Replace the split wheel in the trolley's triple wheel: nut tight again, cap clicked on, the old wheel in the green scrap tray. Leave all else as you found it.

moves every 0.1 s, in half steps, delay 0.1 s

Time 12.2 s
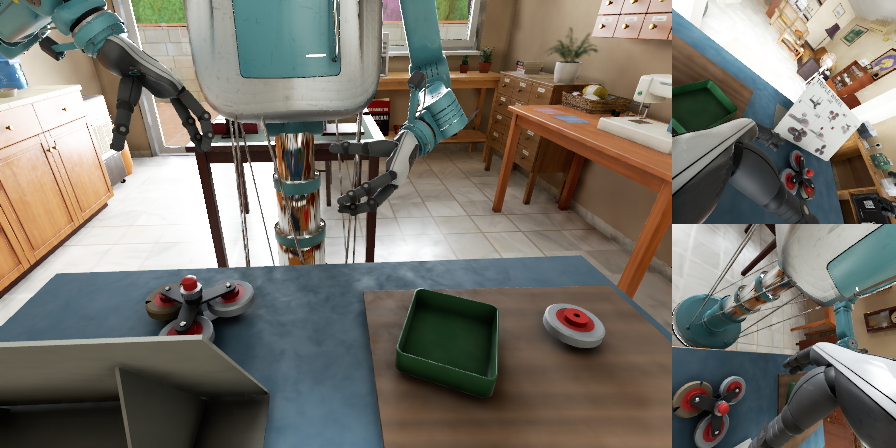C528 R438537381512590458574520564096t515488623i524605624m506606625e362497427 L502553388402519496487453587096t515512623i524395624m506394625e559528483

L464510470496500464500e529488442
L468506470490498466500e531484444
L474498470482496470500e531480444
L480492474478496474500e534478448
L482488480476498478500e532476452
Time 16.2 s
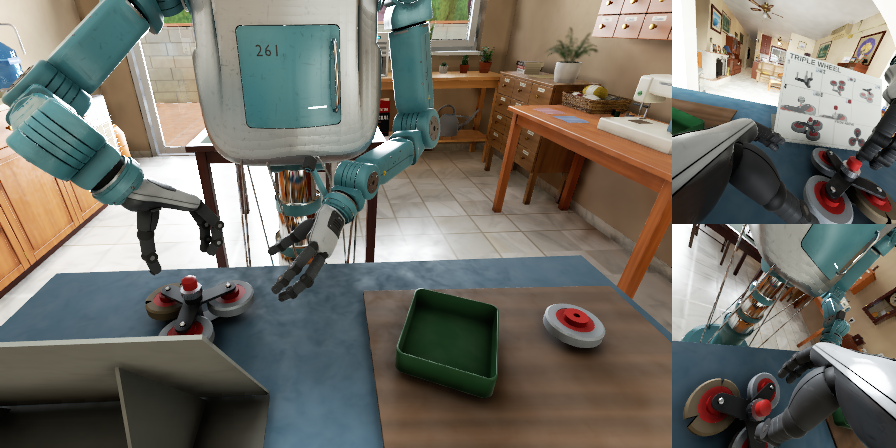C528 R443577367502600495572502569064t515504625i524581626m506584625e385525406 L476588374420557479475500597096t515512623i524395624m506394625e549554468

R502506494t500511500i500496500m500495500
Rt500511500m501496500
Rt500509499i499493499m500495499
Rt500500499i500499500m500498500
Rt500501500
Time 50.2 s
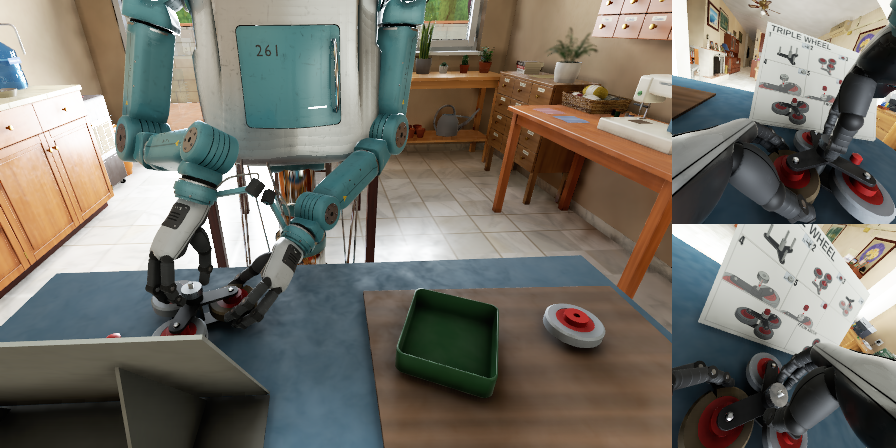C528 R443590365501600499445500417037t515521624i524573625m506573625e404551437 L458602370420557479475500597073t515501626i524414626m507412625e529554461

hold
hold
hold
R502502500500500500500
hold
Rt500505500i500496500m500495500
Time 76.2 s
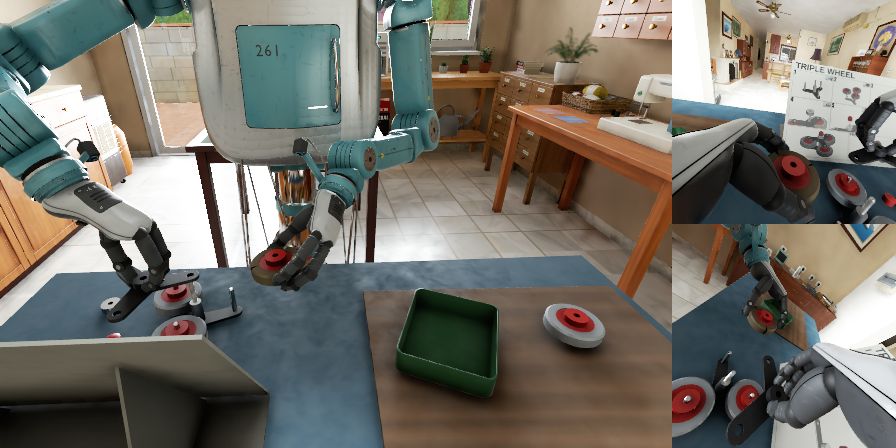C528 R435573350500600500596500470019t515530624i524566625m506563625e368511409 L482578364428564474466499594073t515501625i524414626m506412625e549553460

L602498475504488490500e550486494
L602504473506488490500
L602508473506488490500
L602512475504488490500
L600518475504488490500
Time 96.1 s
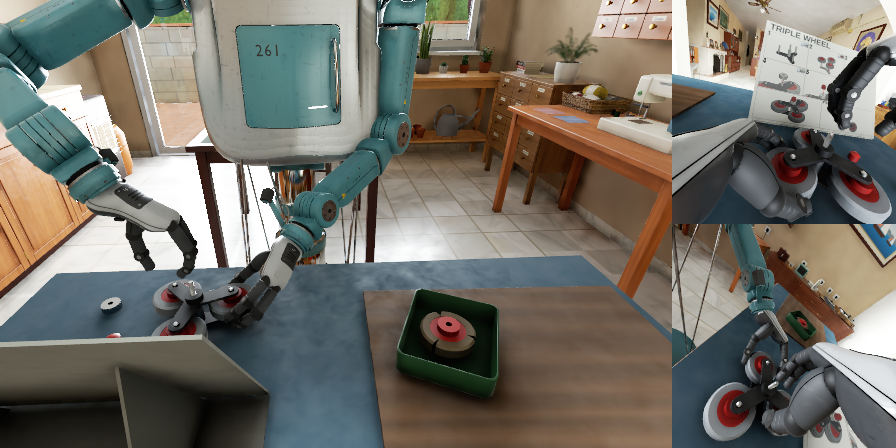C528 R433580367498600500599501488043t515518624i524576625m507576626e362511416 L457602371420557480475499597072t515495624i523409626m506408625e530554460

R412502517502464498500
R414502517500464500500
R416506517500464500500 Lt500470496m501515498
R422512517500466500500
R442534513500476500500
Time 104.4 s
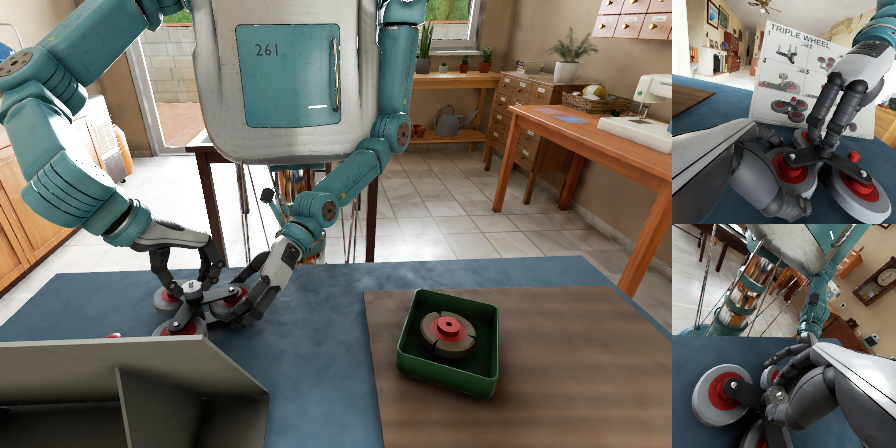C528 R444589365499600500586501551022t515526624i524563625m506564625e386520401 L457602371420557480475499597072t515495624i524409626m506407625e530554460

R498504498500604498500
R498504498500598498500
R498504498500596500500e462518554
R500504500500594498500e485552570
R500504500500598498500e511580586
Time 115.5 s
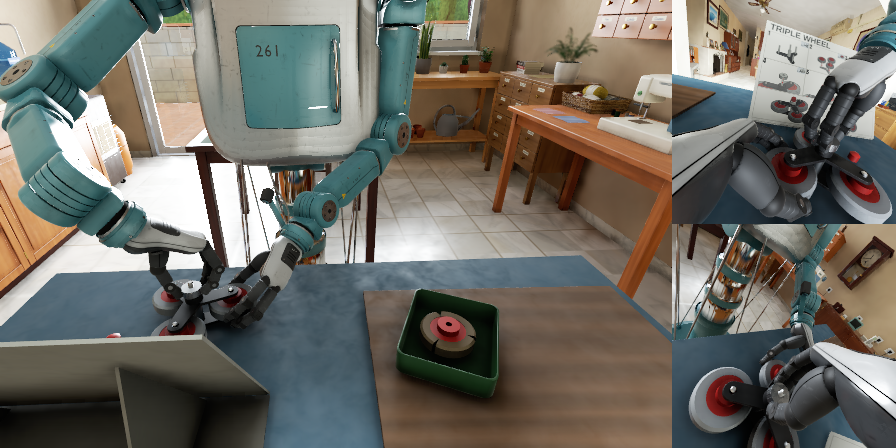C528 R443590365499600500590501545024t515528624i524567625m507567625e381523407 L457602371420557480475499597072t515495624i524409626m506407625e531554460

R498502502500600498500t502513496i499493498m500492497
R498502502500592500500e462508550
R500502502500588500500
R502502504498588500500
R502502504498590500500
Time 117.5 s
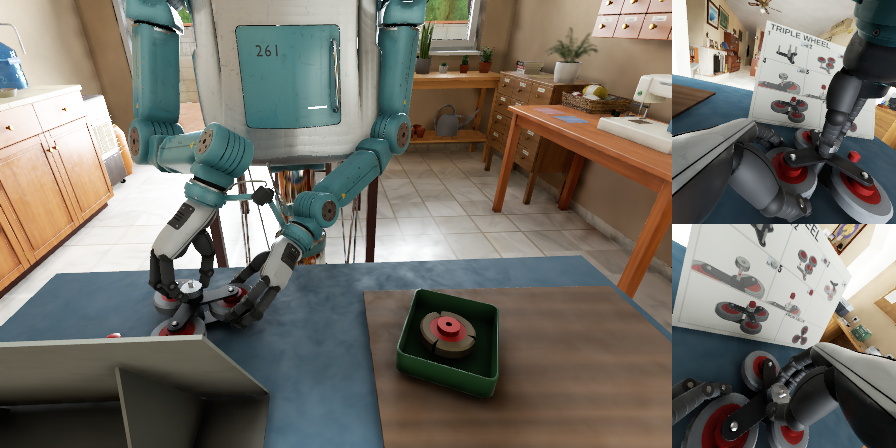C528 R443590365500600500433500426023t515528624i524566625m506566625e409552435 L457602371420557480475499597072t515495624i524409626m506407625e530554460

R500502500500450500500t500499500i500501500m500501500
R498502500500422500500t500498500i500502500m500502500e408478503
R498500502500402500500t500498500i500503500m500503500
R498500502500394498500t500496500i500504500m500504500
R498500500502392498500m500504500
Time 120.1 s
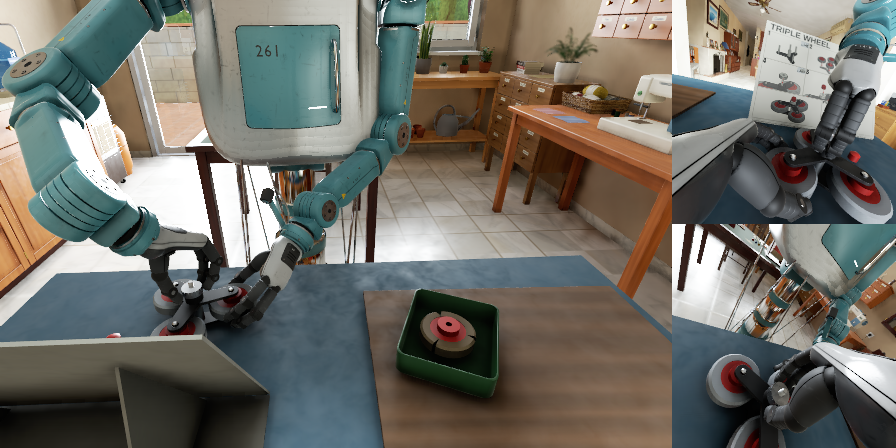C528 R443590365500600500560500580032t515523624i524571625m506570625e394520397 L457602371420557480475499597072t515495624i524409626m506408625e530554460

Rt500504500i500496500m500495500
R498500500500502500500i500496500m500499500
R498500500500504500500t500499500i500498500
R498500500500508500500t500505499m500496499
R500500500500526500500t501511497i499496499m500493497
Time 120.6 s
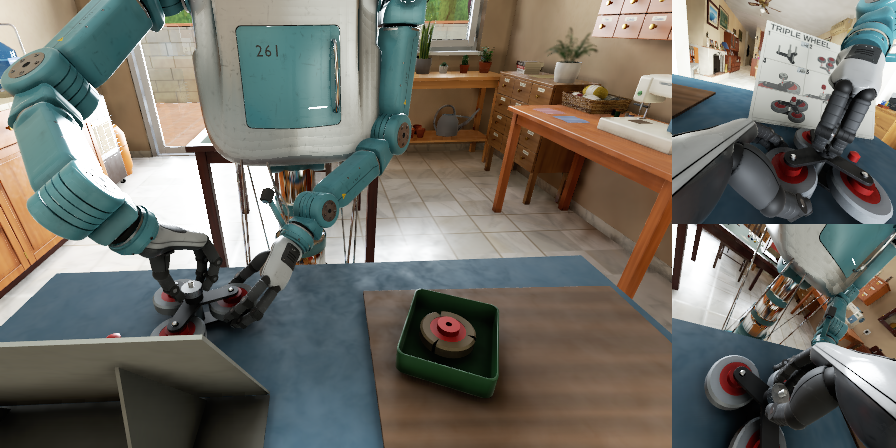C528 R443590365500600500563500578026t515526624i524567625m506567626e393520398 L457602371420557480475499597072t516495624i524409626m506408625e530554460

R500500498500550500500t501516496i499494498m500491497 Lt501470496m500515498
R498500498500576500500i499494498
R498500500500596500500i499493498m499490497
R498500502500604500500
R498502500500604500500
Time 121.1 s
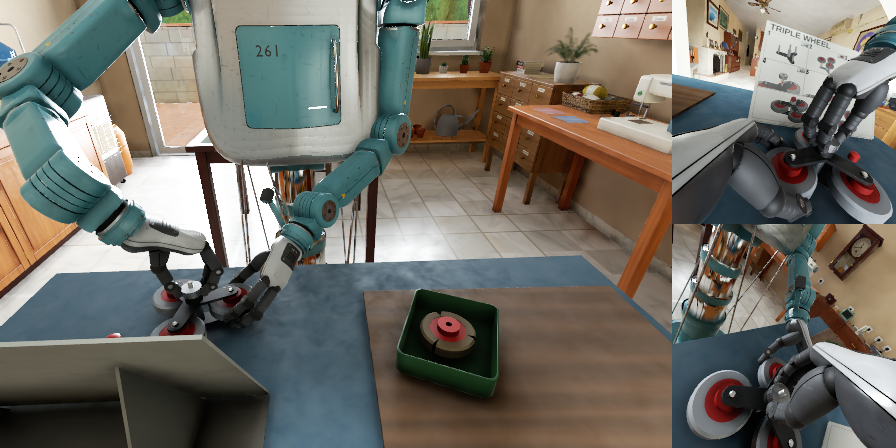C528 R443590365499600500596501526022t515529624i524566625m506566626e380522406 L457602371420557480475499597072t515495624i524409626m506408625e531554460

R498502502500598498500
R498502502500592498500e467518558
R498502502500590500500
R500502502500590500500
R500502502500590500500e517556558
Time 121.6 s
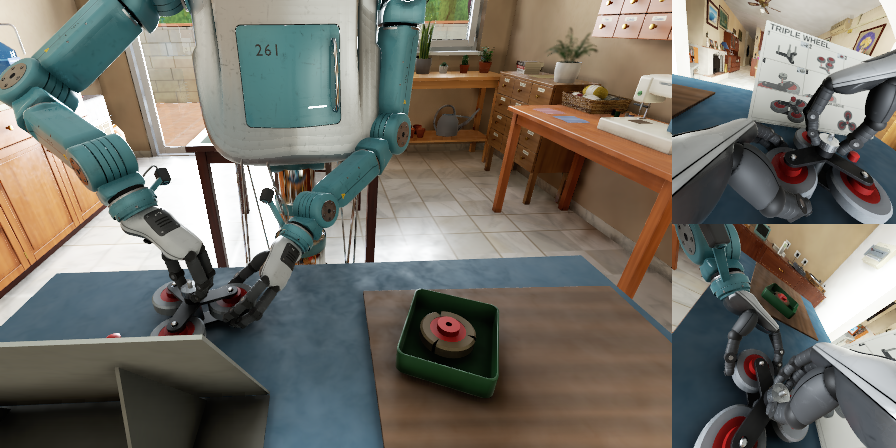C528 R443590366500600501582501443022t515529624i524565625m506566626e368525421 L457602371420557480475499597072t515495624i524409626m506408625e530554460

R500502502498598500500
R500502502498606502500
R500502500500608502500
R500502500500610502500
R500502500500610502500e614556517
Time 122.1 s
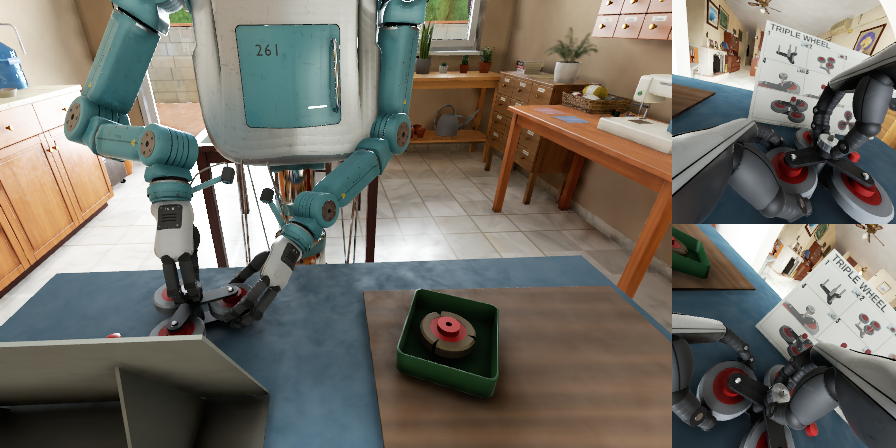C528 R443590366501600501504501400022t515528624i524565625m506566626e381542435 L457602371420557480475499597072t515495624i524409626m506408625e530554460

R500502500500604502500
R502502500500586502500
R502502502500564502500
R502502502500536502500
hold
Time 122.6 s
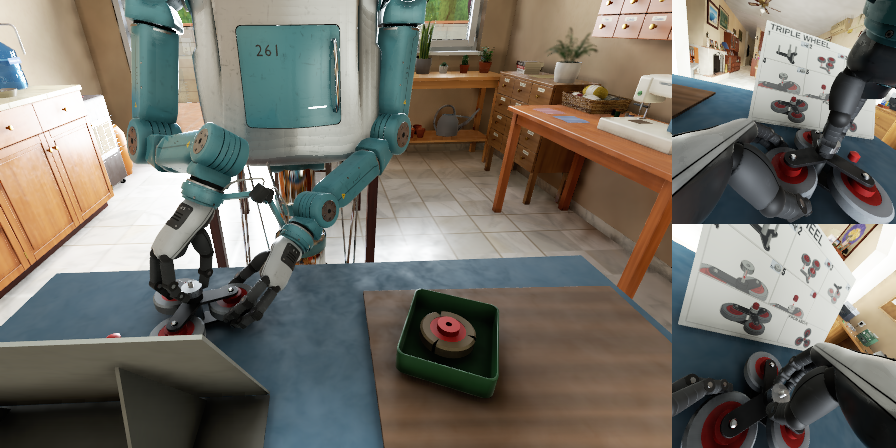C528 R443590366501600499434500425022t515528624i524565625m506566626e407552437 L457602371420557480475499597072t515495624i524409626m506408625e530554460

hold
Rt501511497i499496499m500494498
R500502502502494500500t500503500i500499500m500498500
R500502502502474500500t500499500i500501500m500501500e466494498
R500502502500448500500t500498500i500501500m500501500
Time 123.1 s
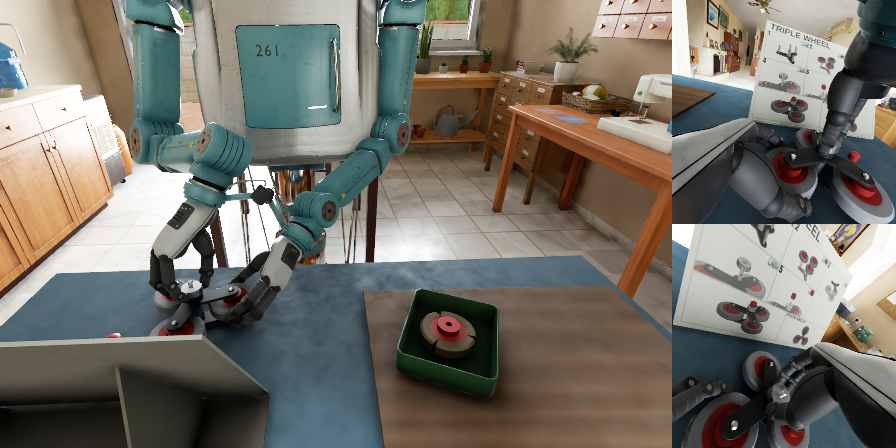C528 R443590366501600500435500424023t515527625i524566625m506566626e409552436 L457602371420557480475499597072t515495624i524409626m506408625e530554460

R500502500500422500500t499498500i500502500m500502500
R498500500500402500500t499498500i500502500m500503500
R498498500500392500500t499495500i500506500m500506500e382450487
R498498502500390498500
R498498500500390498500
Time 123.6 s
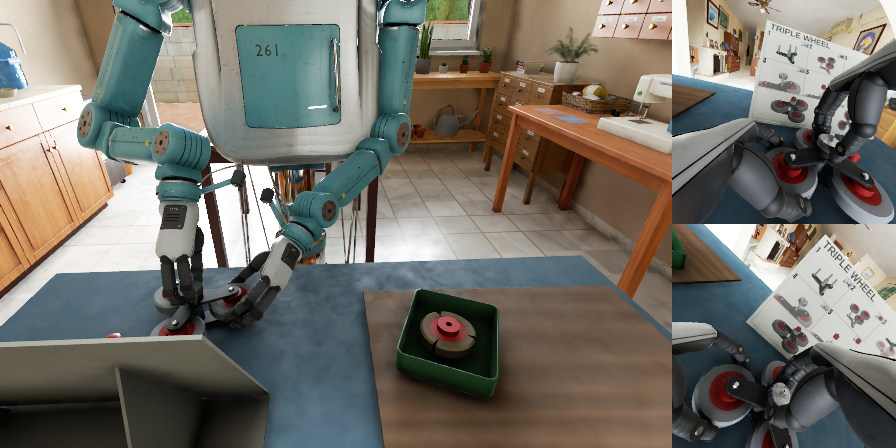C528 R443591366499600500510501400033t515523625i524570625m506571626e386545436 L457602371420557480475499597072t515495624i524409626m506408625e530554460

R500498500500392498500i500501500m501501499
R500498498500400498500
R498498498500408496500e467428436
R496498496502412498500
R494496494500414498500
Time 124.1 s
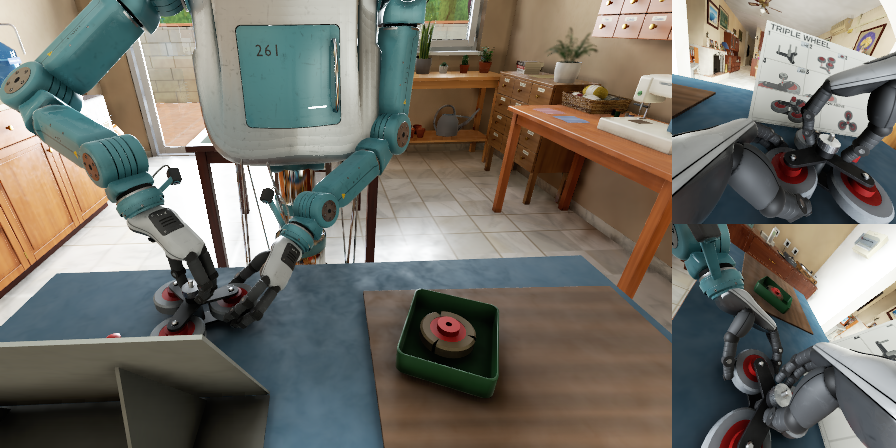C528 R443591366499600500585501448037t515521625i524573625m507573625e368527423 L457602371420557480475499597072t515495624i524409626m506408625e530554460

R498496496500412498500
R502498498500404498500
R504498498500396498500
R502498496500392498500
R502498498502394500500
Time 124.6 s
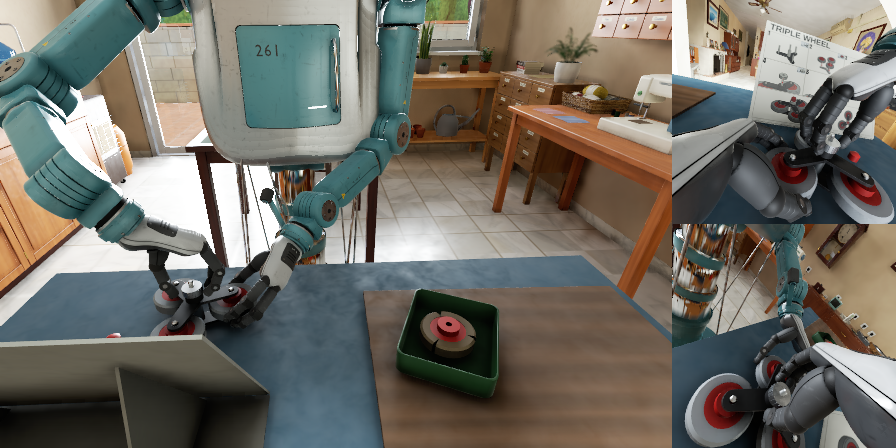C528 R443591366500600499595500532037t515521625i524573625m507573625e377522409 L457602371421557480475499597072t515495624i524409626m506408625e530554460

R502498498500410502500
R502498498500434502500
R500498500500464502500
R500498500500486502500
hold
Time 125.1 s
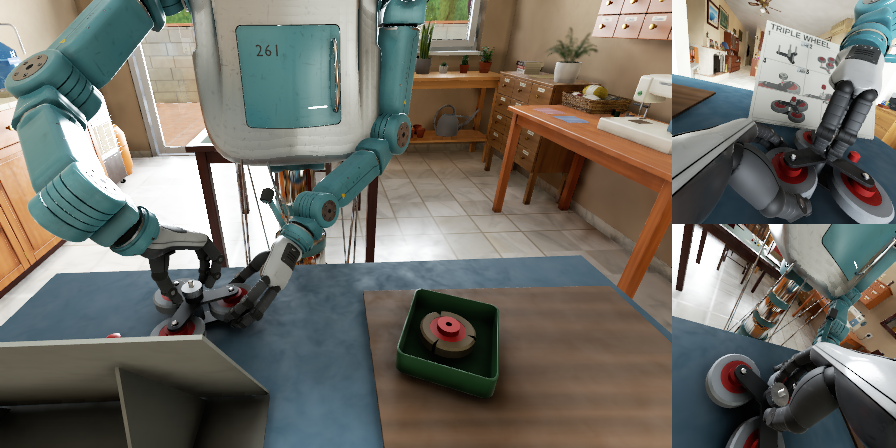C528 R443590365500600500559500580037t515521625i524573625m507573625e394521398 L457602371420557480475499597072t515495624i524409626m506408625e530554460

hold
R500500500500502500500t500504500i500498500m500498500
R500500500500504500500t500506500i500496500m500495500
Ri500496500
R500500498500504500500t500505500i500496500m500495500
Rt500505500i500496500m500495500
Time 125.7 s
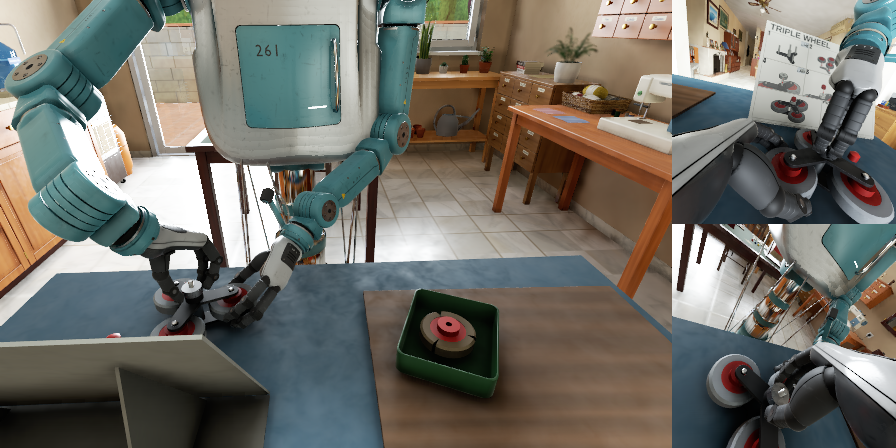C528 R443590365500600500560500580029t515525625i524569625m507569625e394521398 L457602371420557480475499597072t515495624i524409626m506408625e530554460

R500502500500502500500t500505500i500496500m499500500
R498502500500504500500t500503499i500499500m500499500
R498500498500508500500t501509497i499497499m500496498
R500500500500526500500t502514495i499494498m500492497
R500502500500550500500t502514496i499493498e454502522
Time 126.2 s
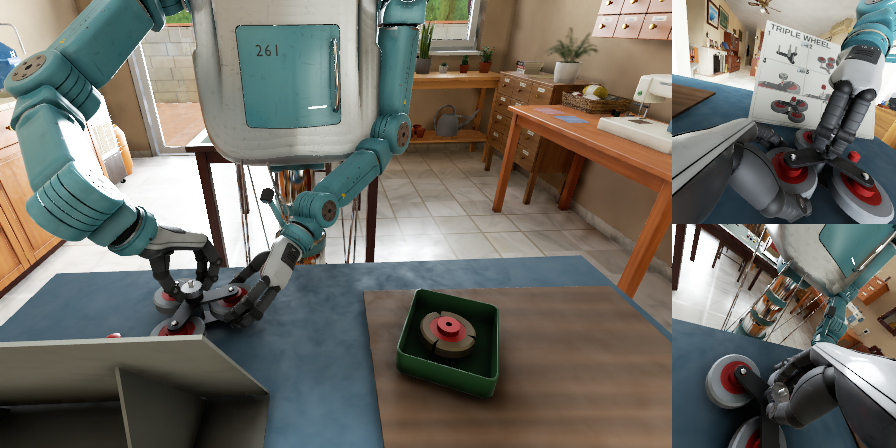C528 R443590365500600500563500577024t515528624i524568625m507568625e393521399 L457602371420557480475499597072t515495624i524409626m506408625e530554460

R498500500500576500500t502514496i499492498m499491497
R498500500500596500500
R498500500500606500500
R498502500500606500500
R498502502500598500500e447504556
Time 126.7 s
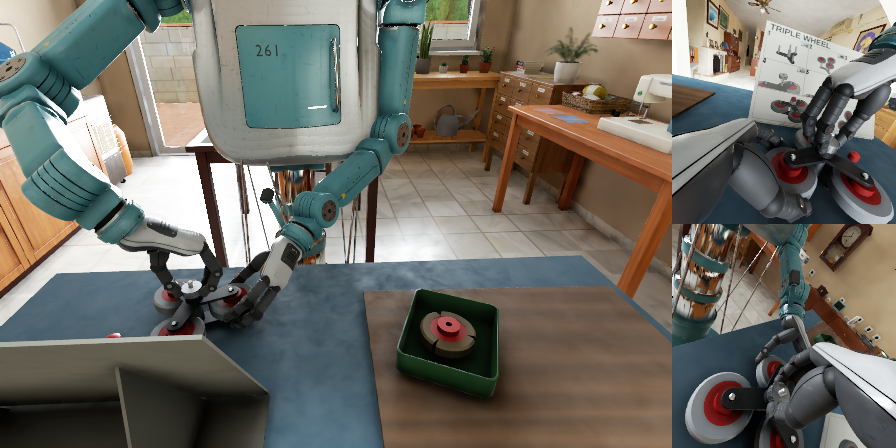C528 R443591365499600500596501526022t515529624i524567625m506567625e376522409 L457602371420557480475499597072t515495624i524409626m506408625e530554460

R500502502500592498500e467520558
R500502502500588498500
R500502502498588500500e499542556
R502502502498590502500
R502502502500598500500
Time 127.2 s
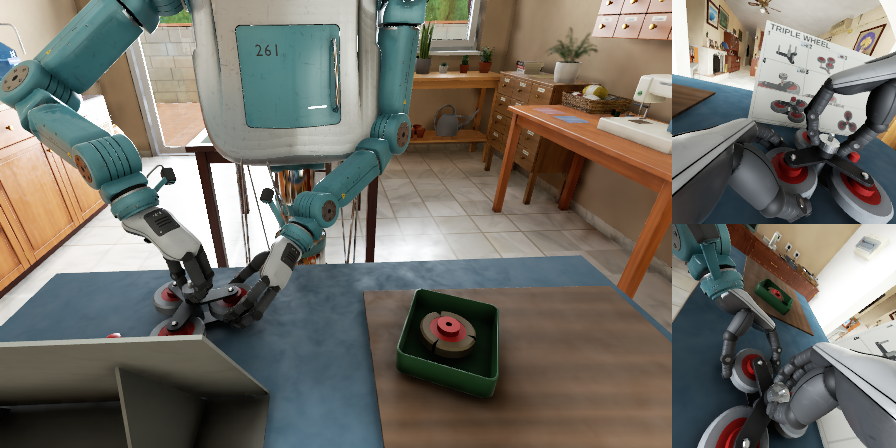C528 R443590366500600501582501443022t515529624i524566625m506567625e368527424 L457602371420557480475499597072t515495624i524409626m506408625e530554460

R500502500500606500500
R500502500500608502500
R500502500500610502500
R500502500500610502500
R500502500500604504500
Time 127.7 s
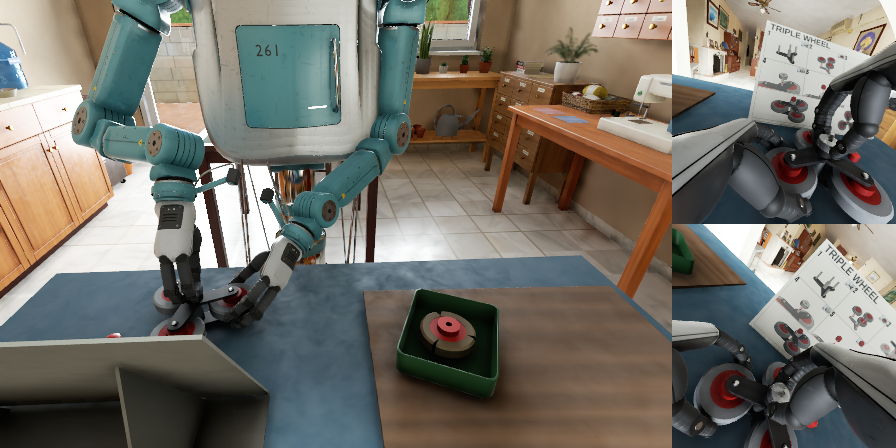C528 R443590366501600501494501400022t515529624i524566625m506566625e386546436 L457602371420557480475499597072t515495624i524409626m506408625e530554460

R500502500500588504500t501515496i499494499m500494498
R500502500500564502500e574510489
R500500500500534502500
R500502500502512502500
hold
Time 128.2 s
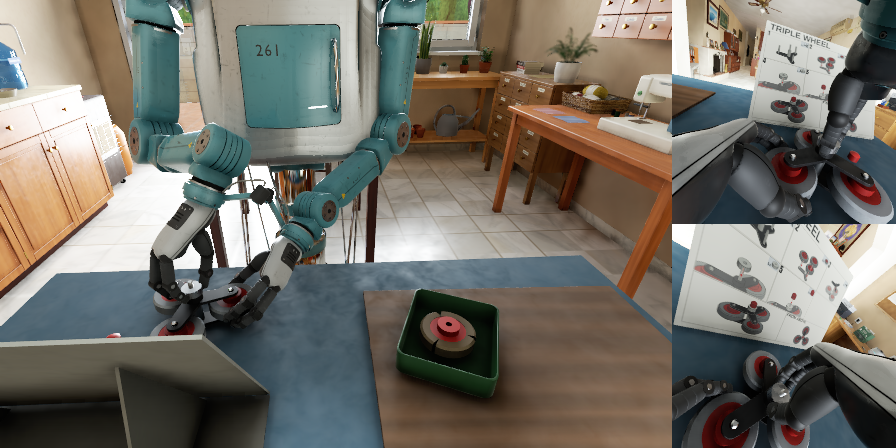C528 R443590366501600499434500425022t515528624i524566625m506566625e408552437 L457602371420557480475499597072t515495624i524409626m506408625e530554460

hold
R500502502500498500500t501511498i499496499m500495499
R500502500500494500500t500503500i500499500m500499500
R498502500500474500500t500499500i500501500m500501500
R498502500500448500500t500499500i500501500m500501500
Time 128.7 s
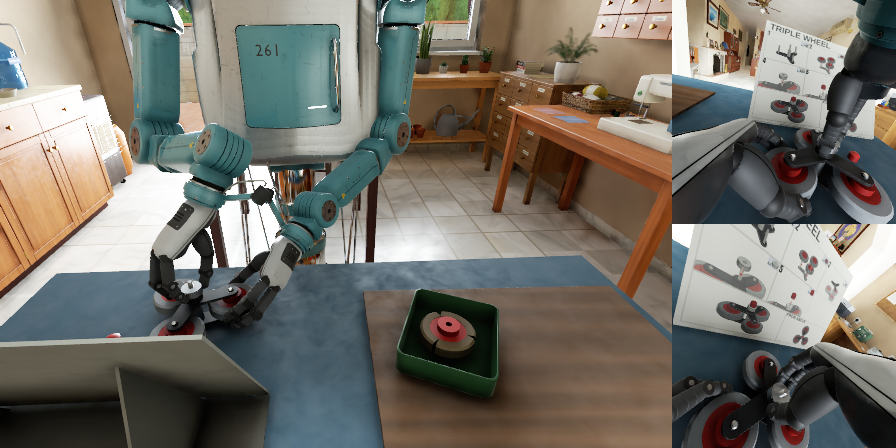C528 R443590366500600500435500424024t514527625i524566625m506567625e409552436 L457602371420557480475499597072t515495624i524409626m506408625e530554460

R498502500500422500500t500499500i500502500m500502500e408480503
R498500500500402500500t499498500i500503500m500503500
R498500502500392500500t500495499i500505500m500505500
R500498502500388498500t500495499
R500498500500388498500i500503500
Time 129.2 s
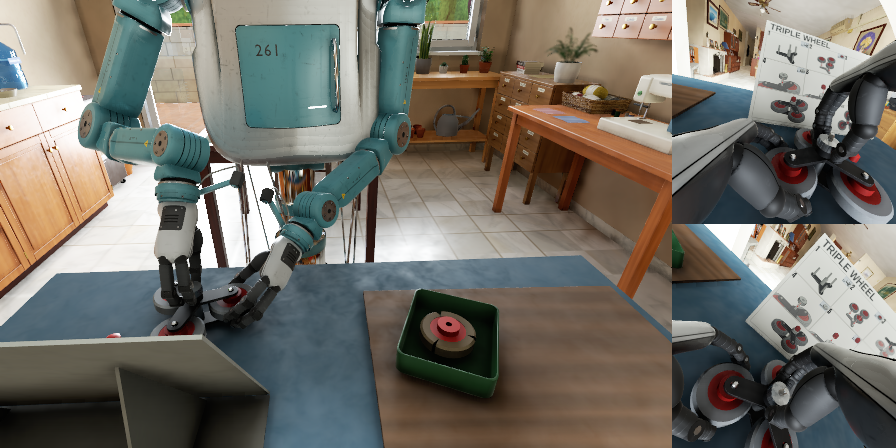C528 R443591366499600500510500400033t515523624i524571625m506571625e386545436 L457602371420557480475499597072t515495624i524409626m506408625e530554460

R500498500500392498500t500499500
R498498498502400498500
R498496498502408496500e467426432
R498496496500412496500
R498498496500412498500
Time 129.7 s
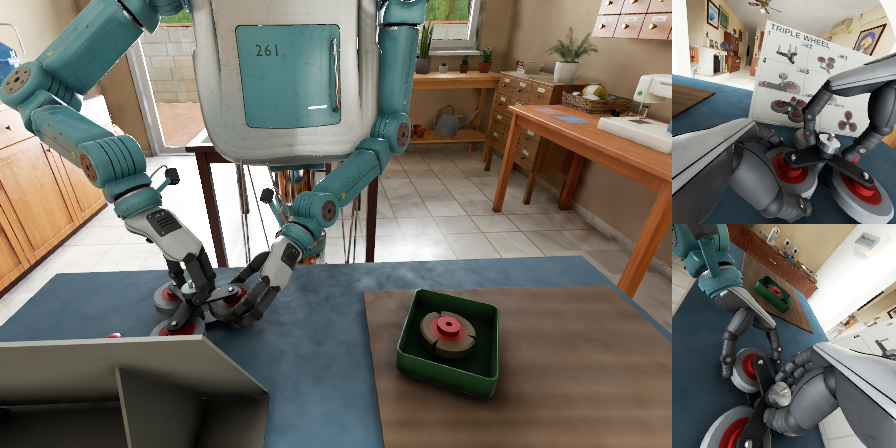C528 R443591366499600501581501441037t515521624i524573625m506573625e368526423 L457602371420557480475499597072t515495624i524409626m506408625e530554460

R500498496500410498500
R502496496500404498500
R504496498500396498500
R504498500502390500500
R504498500502394500500
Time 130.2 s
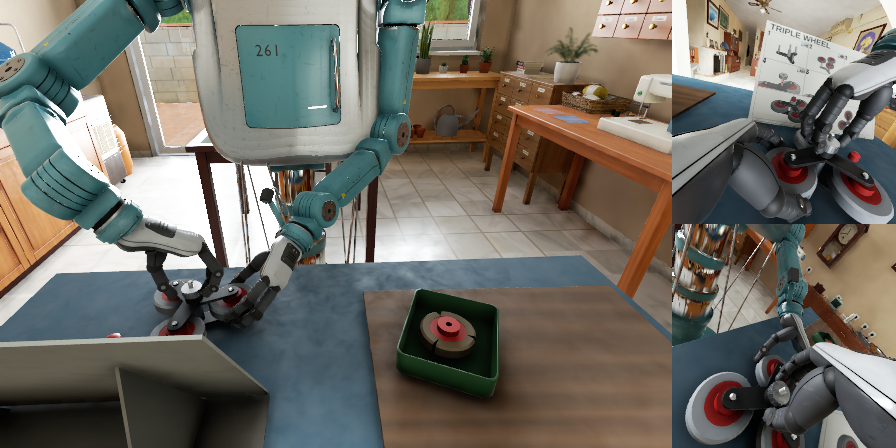C528 R442591365500600500594500533036t515521624i524573625m506573625e377522409 L457602371421557480475499597072t515495624i524409626m506408625e530554460

R504498498500410500500
R502498500500432500500
R500500500500462502500
hold
hold
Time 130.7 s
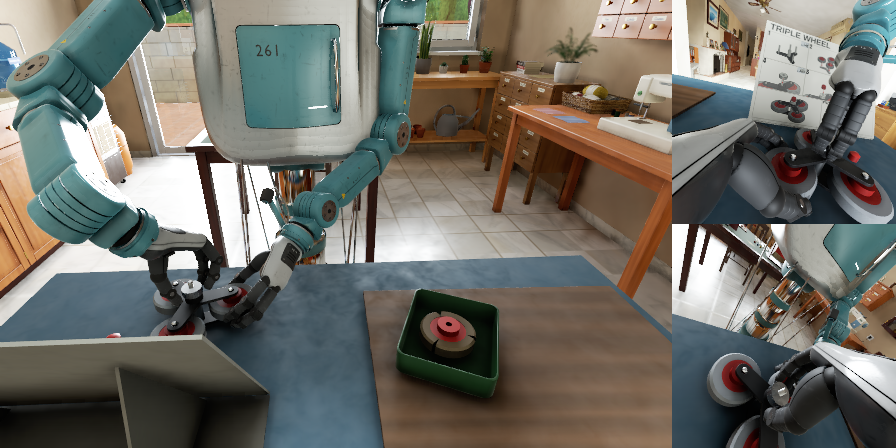C528 R443590365501600500559499581036t515521624i524573625m506573625e394521398 L457602371420557480475499597072t515495624i524409626m506408625e530554460

hold
Rt500505500i500495500m500495500
R500500500500502500500
R500500500500504500500i500495500m500495500
R500500500500504500500t500503500i500495500m500495500 Lt503469497
R500500500t500503500i500499500m501500500
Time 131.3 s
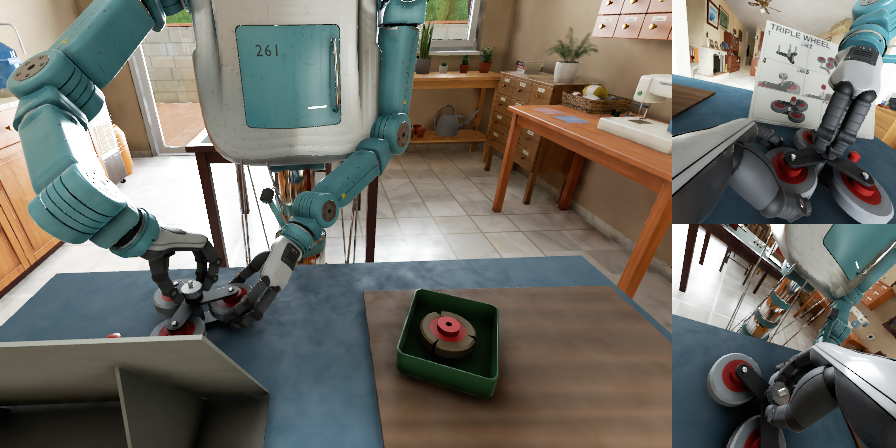C528 R443591365500600500559500581028t515525624i524568626m506569625e395521398 L457602371420557480475499597072t515495624i524409626m506408625e530554460

R500500500500502500500m500501500
R498500500500504500500t500501500i499497499m500498499
R498500500500508500500t501506498i499493498m499494498
R500500500500526500500t501512497i499491498m499491497
R500500500500550500500t502514496i499491498m499491497e454502522
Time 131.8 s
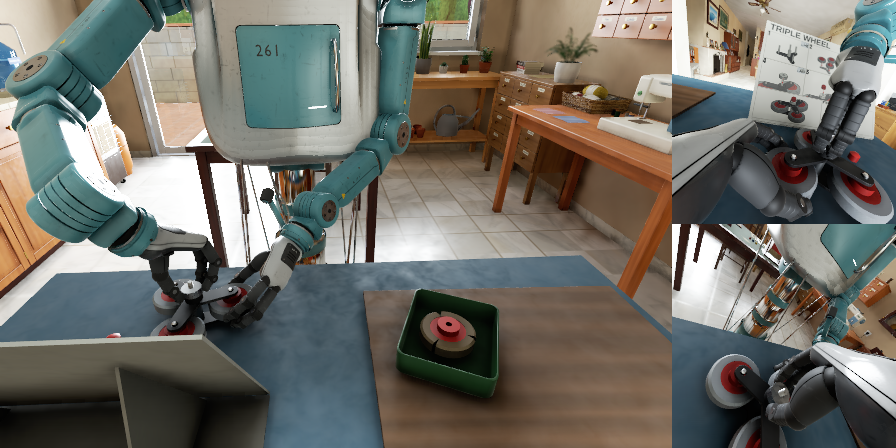C528 R443591365500600500561500579026t515527624i524567626m507568625e393521398 L457602371420557480475499597072t516495625i524409626m506408625e530554460

R498500500500578500500
R498500500500598500500
R496500500500606500500
R496500500500606500500
R498502502500600500500e445504559
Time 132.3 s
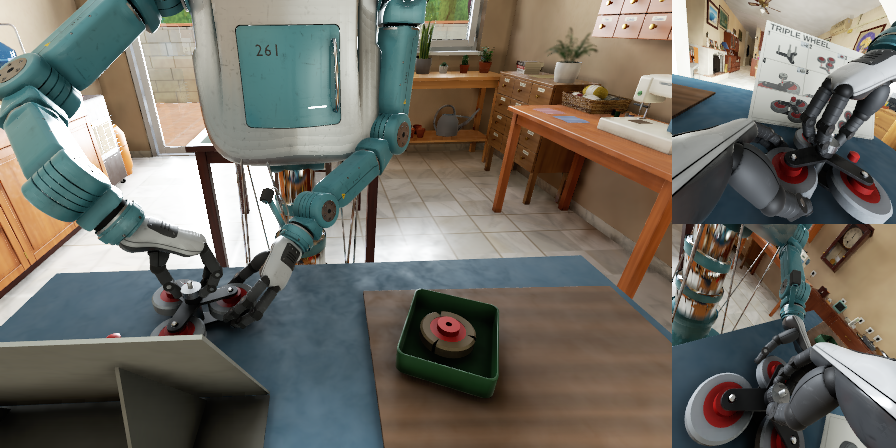C528 R443591365499600500598501518022t515528624i524565625m506566625e377522410 L457602371420557480475499597072t516495625i524409626m506408625e530554460

R498502502500592498500e465520558
R498502502500588498500
R500502504500590500500 Lt501469496
R500502504500592500500e517554558
R500502502498598500500
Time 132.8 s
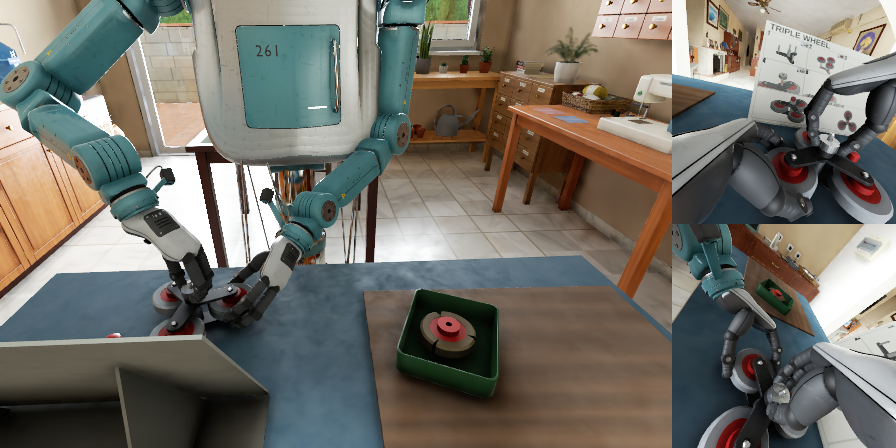C528 R443591366500600501578501437022t515528624i524565625m506566625e369527424 L457602371420557480475499597072t516495625i524409626m506408625e530554460

R500502500498606502500
R500500500500610502500
R500502500500610502500
R500502500500610502500
R500500500500606502500t500514496m500494498e618540505
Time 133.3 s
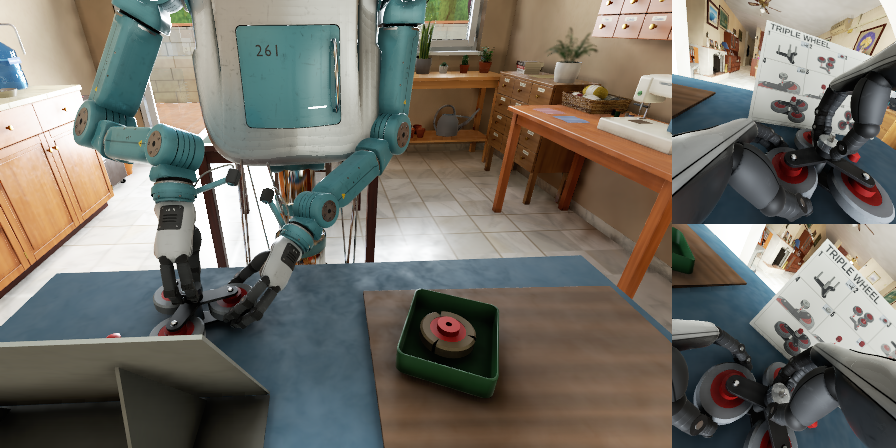C528 R443591366501600500495501400022t515528624i524565625m506565625e387546437 L457602371420557480475499597072t516495625i524409626m506408625e530554460

R500500500500588502500
R500500500500566502500
R500500502500536502500
hold
hold
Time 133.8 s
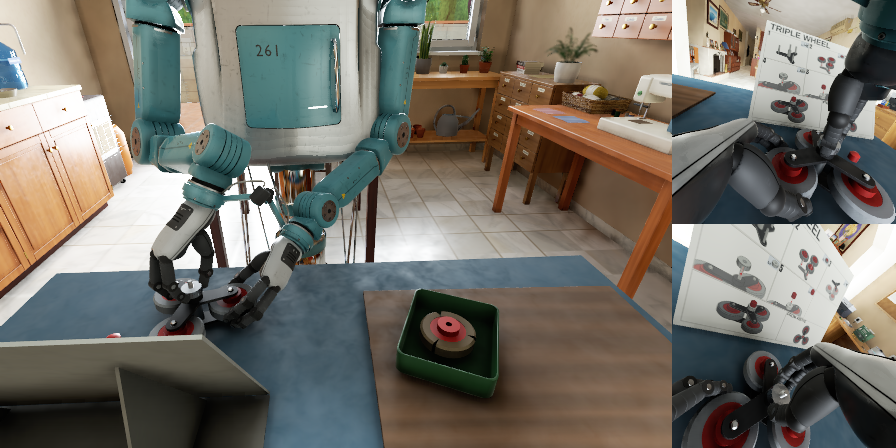C528 R443591366501600500432500426022t513528624i524564625m506566625e409552437 L457602371420557480475499597072t516495625i524409626m506408625e530554460

Rt503514497
Rt501506499i499497499m500497499
R500500500500494500500t500499500i500501500m500501500 Lt500469496
R500500500500474500500
R500502500500452500500t500499500i500502500m500502500
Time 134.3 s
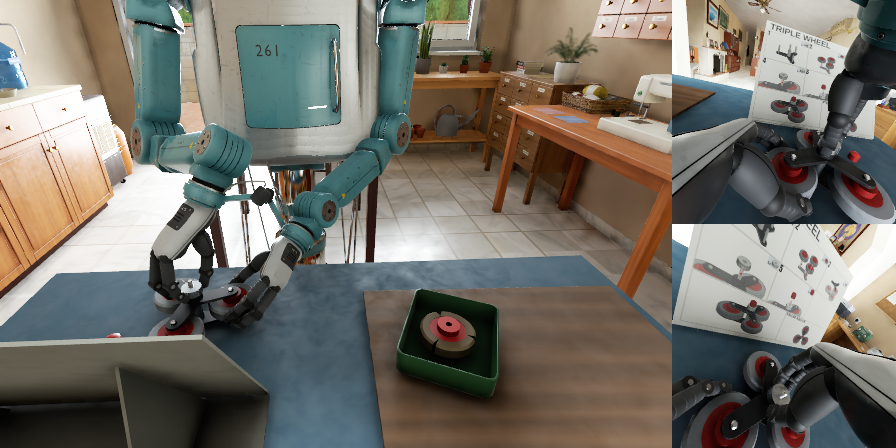C528 R443591366500600500435500424025t513526624i524565625m506567625e409552437 L457602371420557480475499597072t515495625i524409626m506408625e530554460

R500502500500428500500t500499500i500502500m500502500e416482503
R498500502500408500500t499497500i500504500m500504500
R498500502500400500500t500495500i500506500m500505500
R500500502500398498500t501496500
R500498500500398498500t501498500e402432463
